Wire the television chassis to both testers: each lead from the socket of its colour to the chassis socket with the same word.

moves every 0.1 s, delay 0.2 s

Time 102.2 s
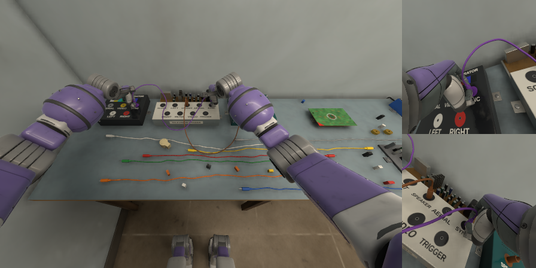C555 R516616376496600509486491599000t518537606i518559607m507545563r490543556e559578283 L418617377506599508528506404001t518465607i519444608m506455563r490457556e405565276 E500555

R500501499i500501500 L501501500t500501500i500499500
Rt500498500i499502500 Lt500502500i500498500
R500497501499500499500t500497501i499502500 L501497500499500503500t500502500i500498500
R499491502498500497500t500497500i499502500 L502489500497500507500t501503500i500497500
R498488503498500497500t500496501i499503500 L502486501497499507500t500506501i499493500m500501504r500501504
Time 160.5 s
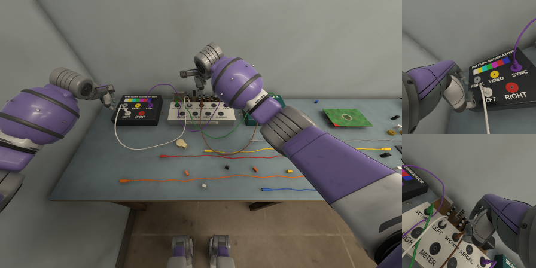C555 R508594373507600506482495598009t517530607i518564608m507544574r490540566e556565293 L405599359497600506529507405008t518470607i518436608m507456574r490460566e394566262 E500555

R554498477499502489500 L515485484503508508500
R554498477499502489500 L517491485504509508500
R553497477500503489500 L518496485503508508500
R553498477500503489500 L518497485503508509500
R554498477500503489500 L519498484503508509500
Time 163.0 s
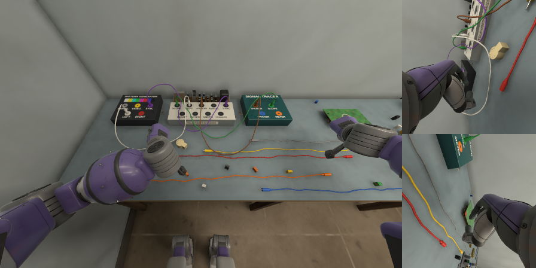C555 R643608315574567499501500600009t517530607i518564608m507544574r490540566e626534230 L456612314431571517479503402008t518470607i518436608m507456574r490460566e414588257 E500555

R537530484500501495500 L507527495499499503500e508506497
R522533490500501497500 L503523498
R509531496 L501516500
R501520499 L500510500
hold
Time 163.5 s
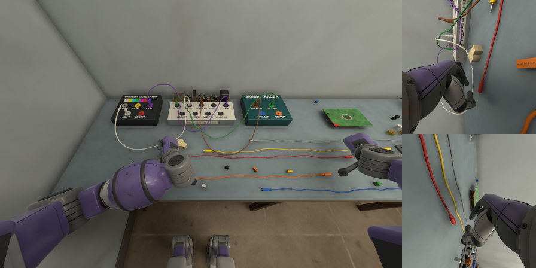C555 R659624308579562498502500600009t517530607i518564608m507544574r490540566e625540230 L459625311428568514481500402008t518470607i518436608m507456574r490460566e419592255 E500555

R500500500
hold
R500501501 L499500500
R500507501 L499506500
R500514501 L500513500
R500517501 L500517500
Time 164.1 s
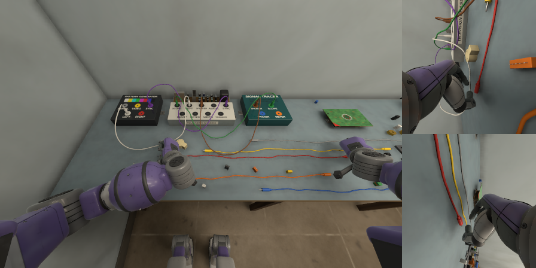C555 R659625308579561498502500600009t517530607i518564608m507544574r490540566e625542231 L459626311428568514481500402008t518470607i518436608m507456574r490460566e419592255 E500555

R500515500e497510505 L500515500
R499509500 L500509500500500499500
hold
Rt501501500i500499500 Lt501500500
hold
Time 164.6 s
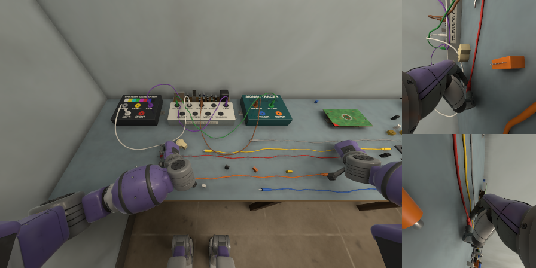C555 R659631308579561498502500600009t517530606i518564608m507544574r490540566e624547232 L459631311428568514481500402008t517469606i518437608m507456574r490460566e419593254 E500555

Rt501502500i500498500 Lt501498500i500502500
Rt501505500i501495500 Lt501495500i501505500
hold
R500502500i501495500 Li501505500
Ri500495500 Li500505500
Ri500494500 Li500505500
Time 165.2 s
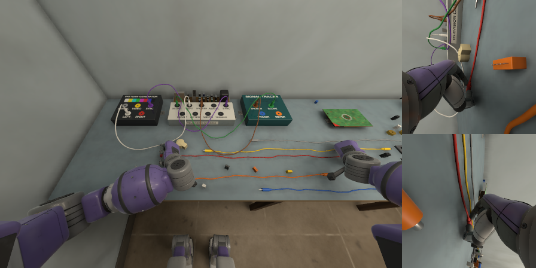C555 R659631308579561498502500600003t517534606i518561608m507544574r490540566e624547232 L460631312429568515481501402003t517466606i518439608m507456574r490460566e419593254 E500555

Rt500498500i500498499 Lt500502500i500501500
Rt500503498i501494497m500500499r500500499 Lt501499498i501504497m500500499r500500499
Rt501507496i502491495m500500497r500500497 Lt501495497i501507496m500500497r500500497
Rt501509496i502490495 Lt501493496i502509495
Rt501508496m500500497r500500497 Lt501492497i501508497m500500497r500500497
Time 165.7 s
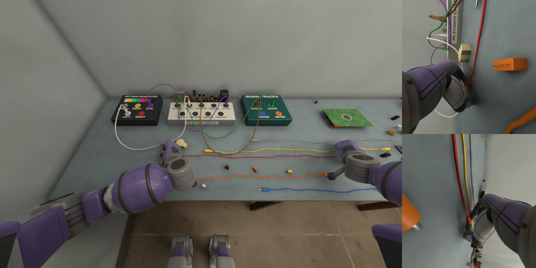C555 R659631308579561498502500600001t517535606i518558608m507544573r490540565e624547232 L460631312429568514481501402001t517465605i518442607m507456573r490460565e419593253 E500555

Rm500500497r500500497 Lm500500497r500500497
R500502499m500500497 Lm500500497
Rt501508496i502490495m500500497r500500497 Lt502492496i502509497m500500497r500500497
hold
R500499499m500500497r500501497 L499499499t502491496m500500497r500499497
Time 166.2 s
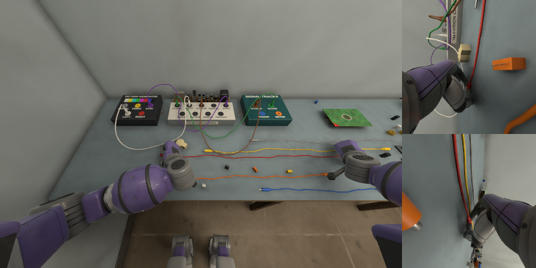C555 R659631308579561498502500600000t517536606i518558608m507544568r490540561e624547232 L460631312429568514481501402001t517465606i518442607m507456568r490460560e419593254 E500555

R499494499 L500494499
R498483499 L502484499
R496471500t500506497i501493496m500500497r500501498 L503472500t501493497i500506497m500500497r500499498
R491461501t500503498i500495497m500501498 L499461500t501496498i500503498
R484456500r500501499 L492456500m500499498r500499499e499500500
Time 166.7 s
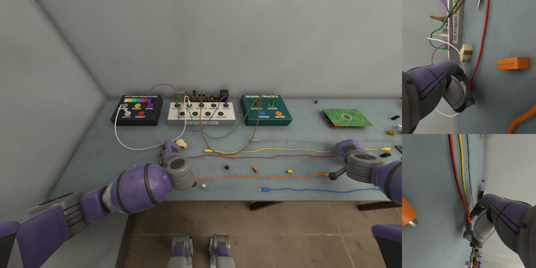C555 R658625308579561498502500600000t518535606i519558608m507544565r490542557e625541231 L460625311429568514481500402001t517465606i520443608m507456565r490459557e419592255 E500555

R475457500t500504498i501495497 L480457501t501495497i500504498e495504487
R469464500t500506498i501494497 L471465500t501494497i500505498e491505478
R470475500t501507498i502493497 L469475500500500501500t501493496i501506497r499499500e488502479
R476485500t501507497i502492496 L475485500t501492496i501507496e487498486
R486494500t501508496i502491495m500500499 L485493500t501491496i501508496e491497493
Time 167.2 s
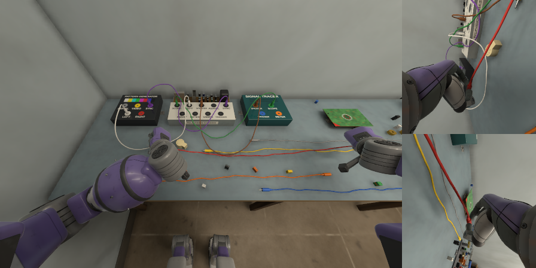C555 R647606308579561498502500600002t517535606i518558608m507545563r490542556e627529228 L452607311429569514480500402001t518465606i518443608m507455563r490458556e416593249 E500555

Rt500505497i500494496r500501499 Lt501492496i501507496
Rt500504498i500495497 Lt501495498i501504498m500500499
R500501500 Lt501496498
Rm500500501r500500501 Lm500500501
Lm500500501
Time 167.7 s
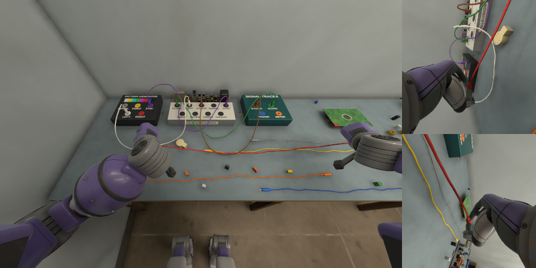C555 R642604308579561498502500600002t518535606i518557608m507545562r490543555e627529228 L446604311428568514480500402001t518465606i519443608m507455562r489457556e413592247 E500555

hold
hold
R487496507499501504500 L490496507498498496500
R473491514497503509500 L479491514496496492500
R459486522496504513500 L468487521495493489500t500495497
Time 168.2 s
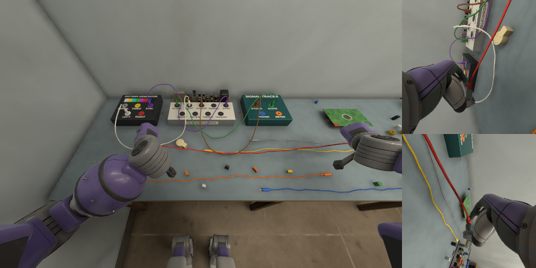C555 R642604308579562498502500600002t518535606i519557608m507545563r490543557e627529228 L446604311428568514481500402001t518465606i519443608m507455563r489457556e413592247 E500555

R454485525495504514500 L462486524494492487500
R451485526495504515500 L460484526493492486500
R450485526495505516500 L460483527493492486500t500496498
R449486526495505516500 L461485526494492486500t501495498
R450488526497504515500e482527539 L462489525496493487500t501494497i501505497
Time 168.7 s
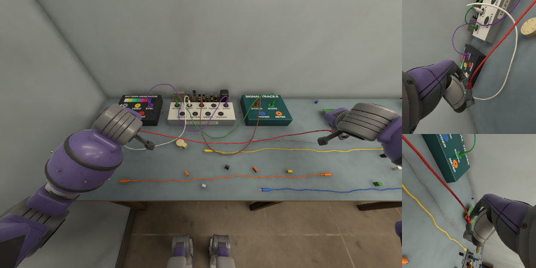C555 R619597320561578488508509599002t518535606i519557608m507545563r490543557e624543239 L429597323444583497492492401001t518465606i519443608m507455563r489457556e407586253 E500555

R449491525499504515500 L462492525498493487500t501493497i501506497
R448494525501504515500 L462494525500493487500t501494497m500500499
R449499524503503514500 L464498524502493488500t501493497
R449503524505503513500 L464502523504493489500t501492496i501507496
R450505523506504513500 L466505522506494489500t501491495i501508495
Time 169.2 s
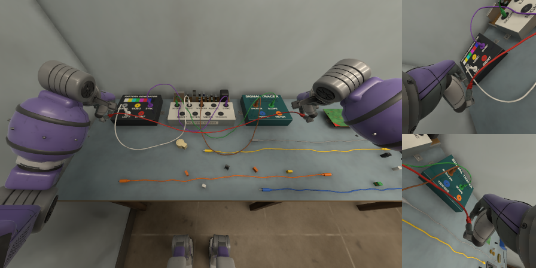C555 R592593333537591482512514598002t518535606i519557608m507545563r490543557e613556258 L411593335466593487503487401001t518465606i519443608m507455563r489457556e405580258 E500555

R449506523508504513500 L466507522507494490500t501490495
R448507523509504512500e475517520 L466508522507493490500i502509496
R450511521508503512500e475516517 L468510522507493490500
R454519520508503513500t501506498i501494497 L472518520507494489500
R462529516507503514500t501507497i501493496r500500499 L478529516507496488500
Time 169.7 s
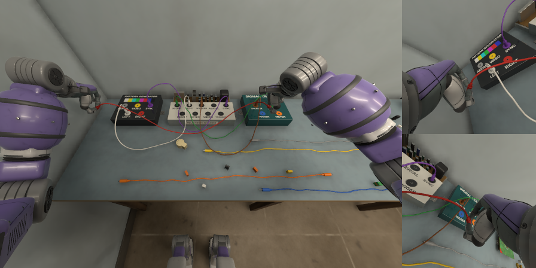C555 R565596345515599492516505599002t518535606i519557608m507545563r490543557e600565269 L394596347487599493513494401001t517465606i519443608m507455562r489457556e404578260 E500555

R474541510505502513500t501506498i501494497m500500499 L488541510505497488500
R485548505504501512500t501506497i501493496 L496549505504498489500
R492549501503500510500t501507496 L504550501503500492500
R494544499502500507500t501508496i502491495 L507544499502500494500
R490528499501500501500t501509495 L511528499500500500500
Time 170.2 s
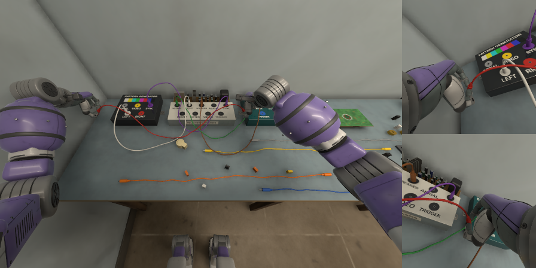C555 R549614352493600501519500598001t518535606i518557608m507545563r490543556e593577266 L387614354508600501518500402001t517465606i519443608m507455562r489457556e408582259 E500555

R487513500500500495500t501508496i502492495 L513512500499500505500t501493496i500506496
R488504501499500493500t500507497i501493496 L513505500499500507500t501495498i500504498
R491503500498500493500t500504498i500495497 L510504500499500507500t501496498m500500501
R494502499t501505498 L506502500t502496498i501504497
R496501499500499498500i501493497 Lt502495498i501506497
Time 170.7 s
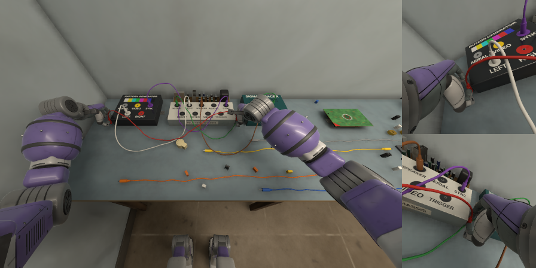C555 R545625352496600501520500598001t517535606i519557608m507545562r490543556e587580267 L392625353504600501518500402000t517464606i518443608m507455562r489457556e411586257 E500555

Rt502506497i501492496 L504501500t502494497i501507496
Rt502507496i502491495 Lt502493497i501508496
Rt502509496i502490495 Lt503492496i502509495m500500499
L503501500501500493500t503491496i502510495
Ri502490494 L503501500502500487500
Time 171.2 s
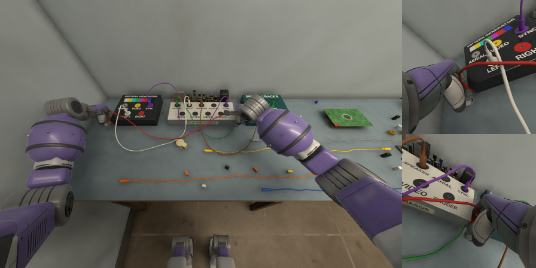C555 R544625352499600501519499598001t517535606i518558608m507545562r490543556e587581267 L393625353502600501518501402000t516464606i518442608m507455563r489457556e411586257 E500555

L504501500500501495500
L504501500498501509500
L505500501497500516500
L505500501497500516500
L504500500498500506500
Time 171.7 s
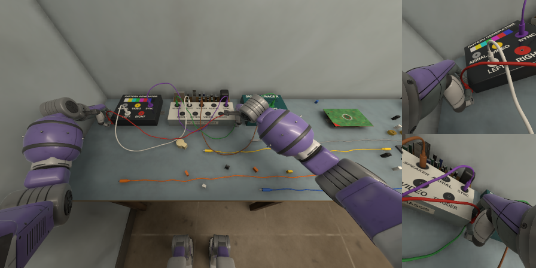C555 R544625352498600501519499598001t517536606i518558608m507545562r490543556e587581267 L393625353503600501518500402000t516464606i518442608m507455562r489457556e411586257 E500555

L503501500501501493500
L503501500502501491500
hold
L504500500500500499500
hold
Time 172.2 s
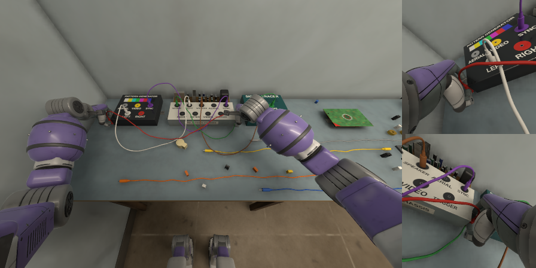C555 R544625352499600501519499598001t517536606i518558608m507545562r490543556e587581267 L393625353501600501518501402000t516464606i518442608m507455562r489457556e411586257 E500555

R499499499 L503500500
R506495494e509495497 L496496495
R513489487 L489489488
R512473483500498500500t503507496i502492495 L489472483t503493497i502509495
R504457483500497500500t502505498i501495497 L495456483t502496499i501506497
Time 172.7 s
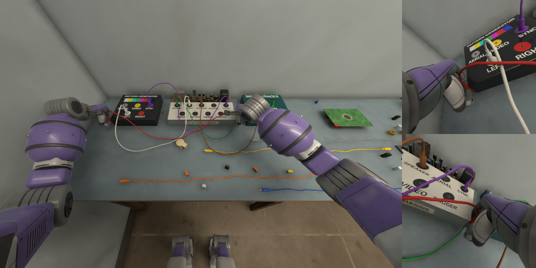C555 R545624350498600501519500598001t517535606i518557608m507545562r490543556e590579265 L392624352502600501518500402000t518464606i518443608m507455562r489457556e410586255 E500555

R497447484500496501500i501494497 L500447484i501505497
R494445484500495501500t501507497i501493496 L502446484501500499500t501495498i501506497
R486448483501495500500t501508496i501492496e506485510 L504449483502499499500t500493497i501507496
R477454481502495500500t501509495i501491495e499488514 L505454482502499499500t500492496
R463464481503494500500 L507465481503500499500i502508495
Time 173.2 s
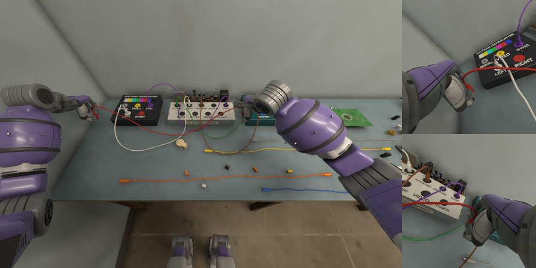C555 R546602342497600502513498599001t518535606i519557608m507545562r490543556e596573266 L390601344502600502518502402001t519465607i519443608m507455562r489457556e402582251 E500555

R454477483504494500500i502491495 L508477482504500499500t501491495i502509494
R448489485505495500500t501508496i502492496 L509489484505500499500
R444495485505495500500t500505498i501495498 L509495486505500499500t501492496i500508495
R443499485505495500500t500504498i500496498 L509499486506500499500t501495498i501505497
R445499486506495500500i500495498m500500501e462507515 L509499486506500499500t501496499i501504498
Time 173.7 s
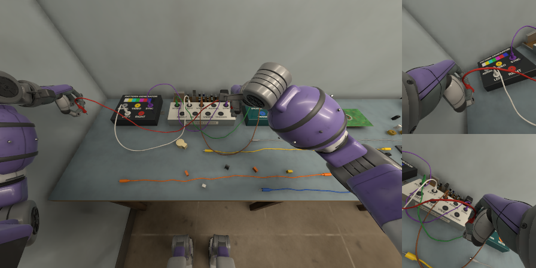C555 R524588334497600509504491600001t518535606i519557608m507545562r490543556e584575275 L394588335503599510519509402001t518465606i519443608m507455562r489457556e401584244 E500555

R444499486506495501500i501496498e460506514 L510500486506500499500m500500501
R444499486505495501500i501496498r500500501e458505512 L509499486505499499500
R445500486505495500500e457504510 L509500486505499499500
R445499487506495500500e457502508 L509499487506500500500
R444500488506495501500e455501506 L512500488505500500500
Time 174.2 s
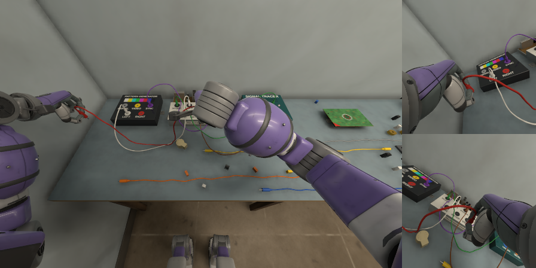C555 R495587327496598518495482598002t518535606i519557608m507545563r490543556e564578282 L399587328504598520520519404001t518465607i519443608m507455563r489457556e406590235 E500555

R446500492504495501500i501495498e457498505 L514499492504500499500
R459501507500495500500 L524501507501500499500
R477501524496494501500 L535502524496500499500
R499503538493495501500t501506497i501494497 L540503539492500499500
R516503544491496501500t501507497r500500499 L538503544490500500500t501495498i501506497
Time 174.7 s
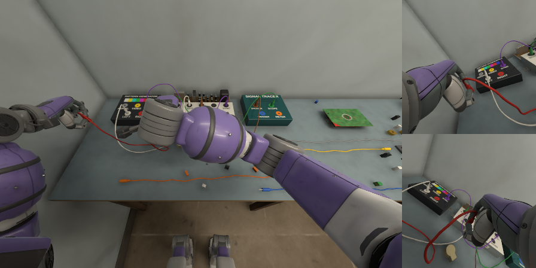C555 R470587326494597523486476596002t518535606i519557608m507545563r490543557e546576286 L408587327505597526520524405001t518465607i519443608m507455563r489457556e411593236 E500555

R523506547490497501500t501508496i501493496 L535505545490500500500t501494497i501506496e516490556
R523509546491498501500t501509496i501492495m500500499 L532509544491500500500t500493497i501507496
R518520543493499500500t501508496i501493496 L524519543494500499500t501492496i502508495
R511530538496499500500t501509496i501492496 L514530538497500500500t501491496i502509495m500500499
R505537533t501510495i501491495e497500501 L506538532499500500500
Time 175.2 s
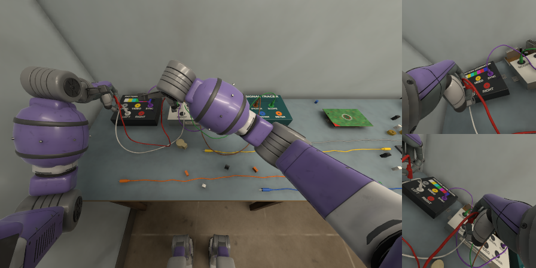C555 R478593349492600506481493598001t518535606i519557608m507545563r490543556e550571289 L427592350505600508521507402001t518465606i519443608m507455563r489457556e418588262 E500555

R502540529e494501499 L502541528
R501537519 L499538519t501491495
R500530509i502490494 L499531509
R500518502t501508496i502491495 L499519501
Rt500505498i501494497 Lt500494497i500507497
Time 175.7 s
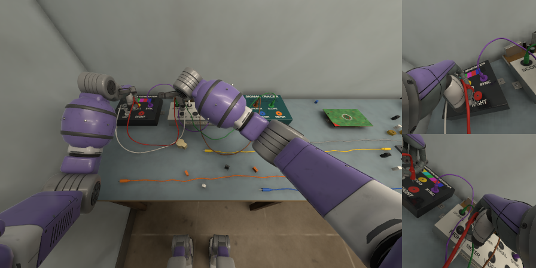C555 R480611361492600504480494598001t518535606i518557608m507545562r490543556e548572288 L429610362505600507521506402000t518464606i519443608m507455562r489457556e424589265 E500555

Rt500504498i501495497 Lt500496498i500505498
R501501500m500500501 Lm500500501
Rr500500501
Ri501495498
hold
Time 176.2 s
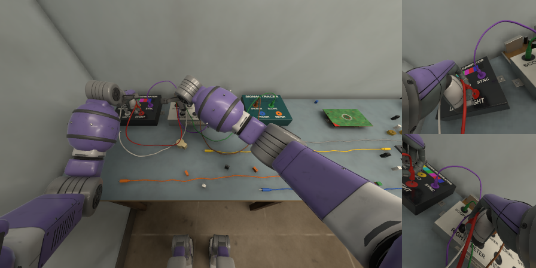C555 R480612362492600505480494598002t518535606i518557608m507545563r490543556e548573288 L429612362505600507521506402001t517465606i518443608m507455563r489457556e424589264 E500555

hold
hold
R499501500498500501500t501508497i502492496m500500501r500499501 L499501500499500500500t501492497i502508496m500500501r501501501
R498503499497500502500t501512494i502489493 L499502500t501488494i502511493
R498505499498500502500t501513493i502488492r499500500 L499505500i502512492
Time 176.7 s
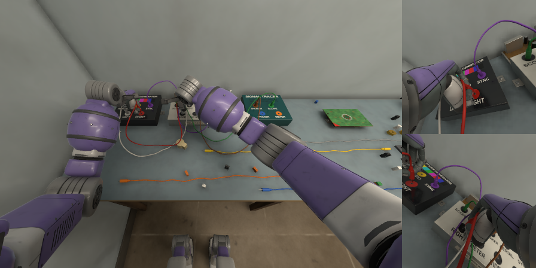C555 R480613362492600505480494598002t518535606i519557608m507545563r490543557e547573288 L429612362505600507521506402001t517465606i518443608m507455563r489457556e424589264 E500555

R499507500m500500499 L500507500t502487493m500500499r500499499
R500505500r500501499 L500506500
Li496511493
R500502500t503515492i500486491 Lt503485492i494512493
Rt503518490i500483489 Lt504483490i494513492
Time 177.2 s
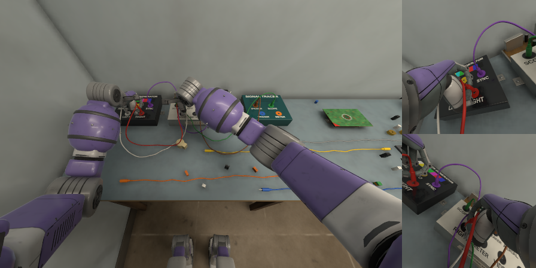C555 R479614361490599503480495598000t516535606i521557608m507545563r490543557e547574288 L428614362505600507521506402000t516464606i527445608m507455563r490457556e424590264 E500555

Rt504520488i502481487 Lt505480488i496517489
Rt504522486i503479485 Lt505482489i500518488m500500499
Rt504524484i504478483m500501500 Lt503487493i501514491r500500499
Rt504525483i505477482r500500499 Lt503486492i503515491
Rt505526482i506476481 L500498500t502487493i502514492
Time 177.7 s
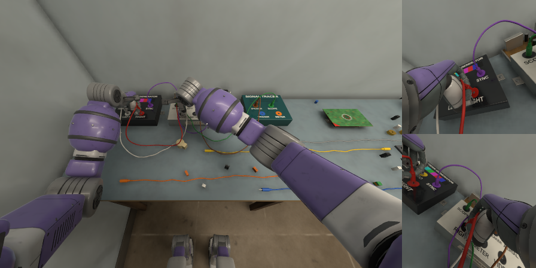C555 R479614361490599503480495598001t517535606i519557608m507544563r490543556e547574288 L428614362506600507521505402000t517464606i519443609m507455563r490457556e424590264 E500555

L500494500
L499492501r500500501
L499495501
hold
hold
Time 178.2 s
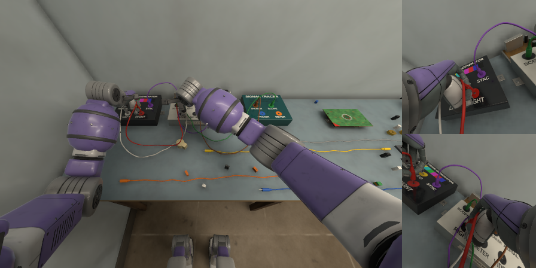C555 R479614361490599503480495598001t517535606i518557609m507545563r490543555e547573288 L428612362505600507521505402000t517464606i520443609m507455562r490457555e424589265 E500555

L501500500500500502500
L501501500500500504500
L501505500
L501507500
L500506500
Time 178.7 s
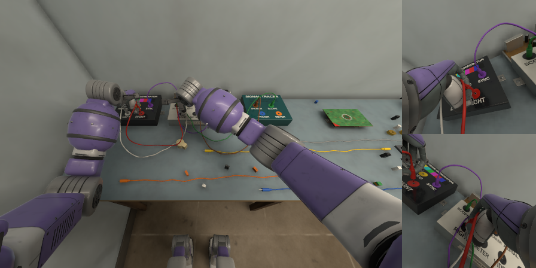C555 R479614361490599503480495598001t517535606i518557609m507545563r490543555e547573288 L428613362502600507521506402000t517464606i520443609m507455562r490457556e424589264 E500555

hold
hold
hold
R501505500 L501504499
R502508500 L501506499
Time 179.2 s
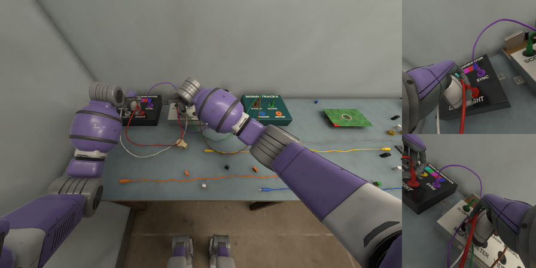C555 R479614361490599503480495598001t517535606i518557609m507545563r490543555e547573288 L428614362502600507521506402000t517464606i520443609m507455562r490457556e424590264 E500555

R502510500 L501508499t503486492i502515491
R501509499 L501508499t503483490i502517488
L501508499t503481489i503519487
R501505499 Lt504478486i505521485
Lt504476484i505523482
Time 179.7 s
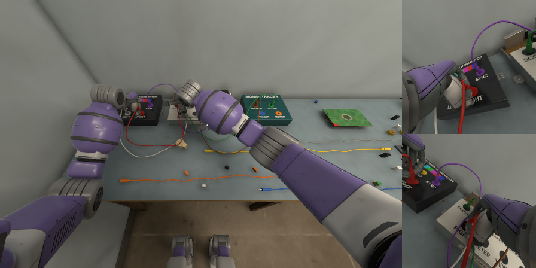C555 R479616362490599503480495598001t517536606i518557609m507545563r490543555e547574287 L429616362502600507521507402000t517464606i519443609m507455562r490457556e425590263 E500555

Lt505474482i506525480
Lt505475482m500500501
R501503499t503519488i504482487m500499502r500499503 L500502499t503481488i504518487m500501503r500501502
R500501499t501506496i501495495m500498507r500497506 L500501499t501495497i501505495m500502507r500503506
Rt500496500i499506499m499500508r500499507 L501500499t501505501i500494499m500501507r500501507
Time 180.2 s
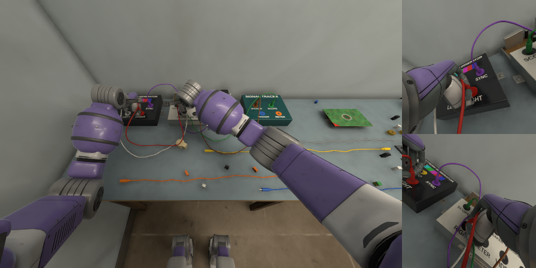C555 R479616362490599503480495598001t517536606i518557609m507545563r490543556e547574287 L429616362502600507521507402000t517464606i518443609m507455563r490457556e425590263 E500555

R500500499t500494500i499507499m499499510r500498507 Lt501507501i499493499m500500506r500501506
R500495500501500497500t500492501i499508500m500500508r500499505 L501496500499500501500t501508502i499493500m500500502r500501505
R500492501502501494500t500495501m500500506 L501493501499499502500t500504500m499500505
R498491501502501494500t500499500i499503500 L500492502499499502500i500499500
R498493501501500495500r500500501 L500494501499500502500t500499499i500501500
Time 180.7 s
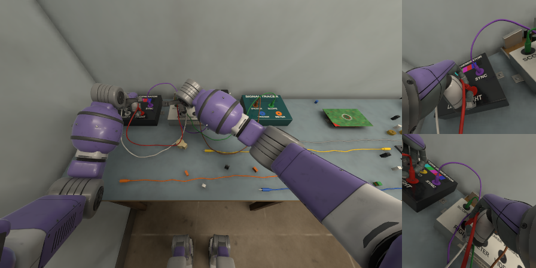C555 R480615361494600504481495598011t517529606i517565607m506543576r490540565e546573288 L429614362501600506521506402010t518471607i518435607m507457571r490460565e425590264 E500555

R499495500 L500495501
R500498500500500498500
Ri500499500m500500499
Ri500498500
Rt500501500i500499500m500500498 Lt500499500i500501500
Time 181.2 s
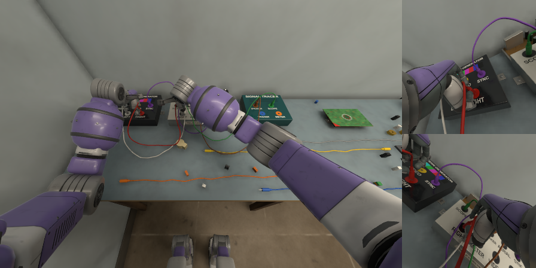C555 R479613361499600505481495598011t517529606i517566607m506544576r490540566e544572289 L429612362499600505521505402009t518470606i518435608m506457574r490460566e425589265 E500555

R502500501t500504500i500495500 L500500501t500496500i501505500
R503499503 L499499501
Ri500495500 Lt500496500i501505500
Rt500502500i500495500 Li500505500
Ri500495500 Li500505500
Rt501502500i501495500 Lt500498500i500505500
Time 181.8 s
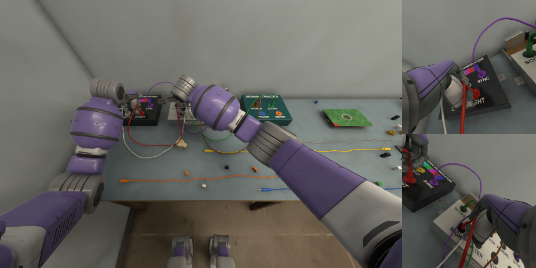C555 R480612362499600505481495598004t517533606i518560608m506543574r490540566e545571289 L429612362499600505521505402002t518466606i519441608m506457574r490460566e425589266 E500555

R500501500t501503500i501495500 L500501500t500498500i501505500
R500503499t500503500i500495500 L500503500t500500499i500502499
R500505498t500501499i500497499 L500506500t500497498i501505497m500500499r500500499
R500508498t501511493i502488492m500500498r500500498 L500509499m500500498r500500498
R501511499t502516491i503485490m500500497r500500497 L500511498m500500497
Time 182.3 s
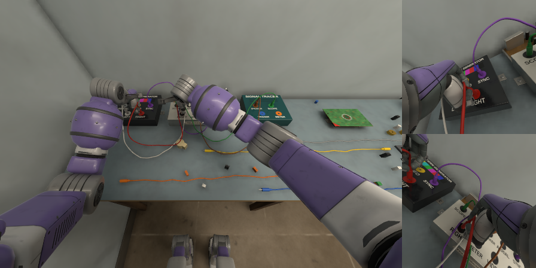C555 R480613362499600505480495598000t517534607i519556609m506543574r490540566e545572289 L429612363499600506521506402000t518465606i519445607m506457574r490460566e425589266 E500555

R501512499t502515492m500500497 L500513498t501496499i501504499
R501514498t502516491m500500497r500500497 L500514499
R501515498m500500497r500500497 L500516498t501495499i501506499m500500498r500499498
R501515499t503517491i502484491m500500497 L500517498
R500512499i503483490m500500497r500501497 L500517498
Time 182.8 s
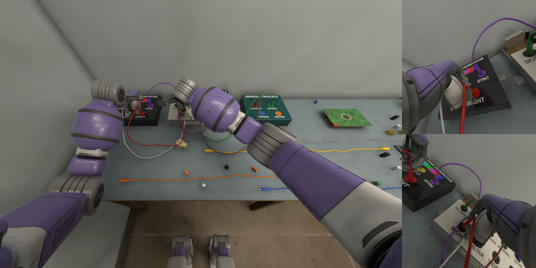C555 R480614362499600506481494598000t516535606i519556607m506543570r490540562e545573289 L428613363499600507521507402000t517464604i520445606m506457571r490460564e424590265 E500555

Lt501494499i500508498r500500499
Rt504511494i503485490m500501498
Rt504512493i503484490m500501498r500501498 Lt501492498i501509497m500500499
R495503496t504513492
Rt504514491i504483489
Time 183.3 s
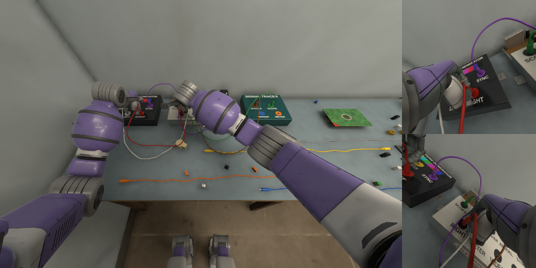C555 R481617362499600506481494598000t516542604i519552606m506544565r490542558e545573288 L428614363499600507521507402000t517464604i519445606m506457569r490459562e424590265 E500555

Ri504482488m500500499 L500511498t502491497i502511496m500499499r500500499
Rt504515490i504481487 L500506499
Rt504516489r500501499 L500503500t502489496i502512495m500500499r500499499
Ri504480486 L500500500
Rt505517488i505480486m500500499 L500499500t502488494i502512493m500500499r500499499
